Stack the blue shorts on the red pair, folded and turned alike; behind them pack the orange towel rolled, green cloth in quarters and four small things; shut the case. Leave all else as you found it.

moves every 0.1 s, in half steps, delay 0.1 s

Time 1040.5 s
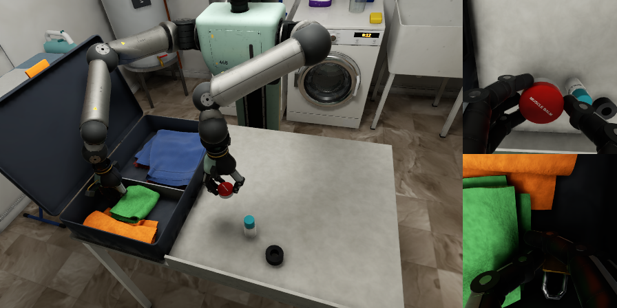C544 R371702413492600502406492534031t500497642i523493643m500545646r477544646e378600480 L475671390500600500595500469044t500534645i523484647m500471646r477479646e539579425

Rt500490502m500509499r500509499
Ri500505500r500509499
R500508506t500491502i500506502m500508499r500505500
Rt500493501i500507502m500504500r500499500
Rt500495501i500508504m500501501r500497501
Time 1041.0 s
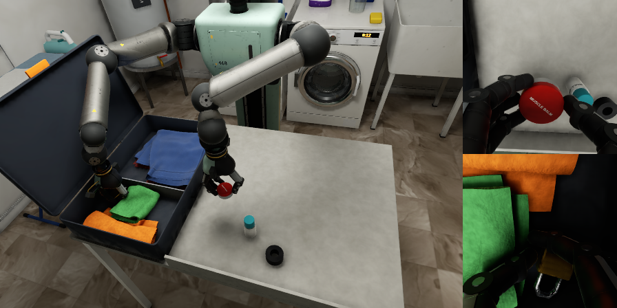C544 R370704413494600502406494534050t500487644i523498643m500555645r477553646e377601480 L475671390500600500595500469044t500534645i523484647m500471646r477479646e539579425

Rt500498501i500509504m500498502
Ri500509503m500497501
Ri500508503m500496501r500499500
Ri500507501m500498500
Ri500505501
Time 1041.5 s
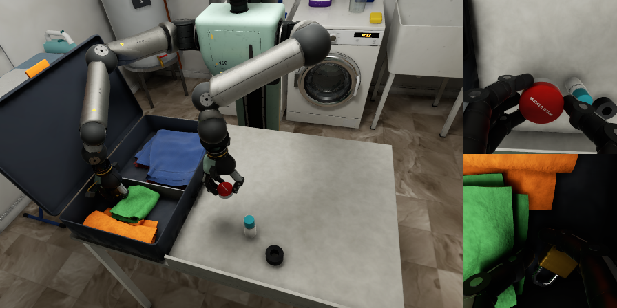C544 R370704414494600502406494534051t500485645i523509648m500554646r477550646e377601481 L475671390500600500595500469044t500534645i523484647m500471646r477479646e539579425

Ri500503499
Ri500499499
Ri500495498
R502494501i500493498
R502486501
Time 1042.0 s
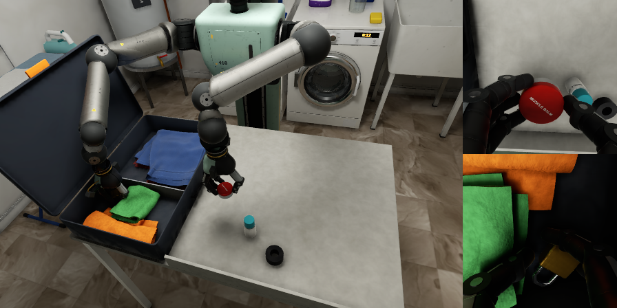C544 R370704414494600502406494534051t500485645i523510646m500553646r477549646e377601481 L475671390500600500595500469044t500534645i523484647m500471646r477479646e539579425

R502478501t500499500i500498500
R503472503i500501501m500501500
R504464501i500502501
R504454501
R506444500
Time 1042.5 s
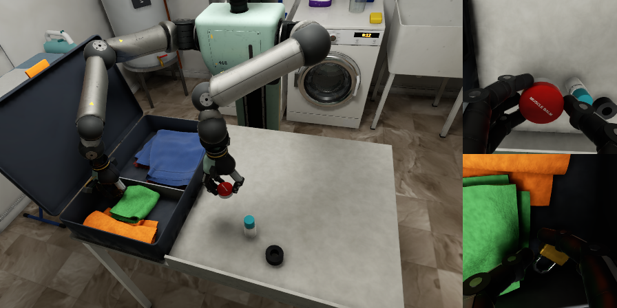C544 R371697414494600502406494534052t500484645i523507646m500554646r477549646e377597482 L475671390500600500595500469044t500534645i523484647m500471646r477479646e539579425

R508436500
R511432501
R511432501
R509454502
hold
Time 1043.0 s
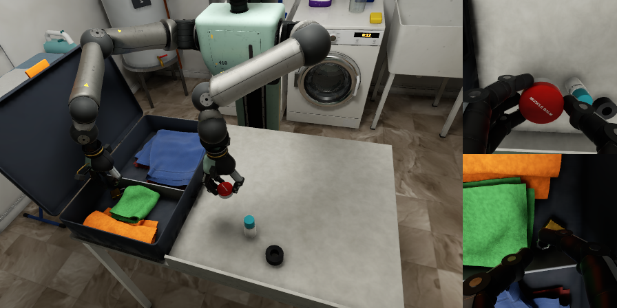C544 R373681413494600501406494534052t500484645i523508646m500554646r477549646e377589484 L475671390500600500595500469044t500534645i523484647m500471646r477479646e539579425

Li500505498r500506498
hold
R503496503 L499498502
R503490503 L479496507
R502482501 L456496513499500502500
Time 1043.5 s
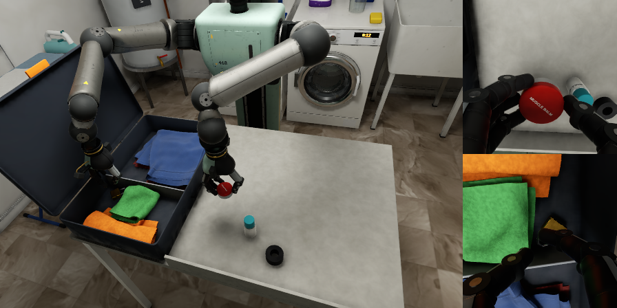C544 R373680414494600502406494534052t500484645i523508646m500554646r477549646e377588484 L474671390500600500595500469044t500534645i523485646m500471646r477479646e539579425

R500478502 L442496517499500504500
R500478502 L440496517499500504500
R502476501 L440496517499500504500
R502474501 L442496517499500504500
R503472503 L442496515499500504500e446504516
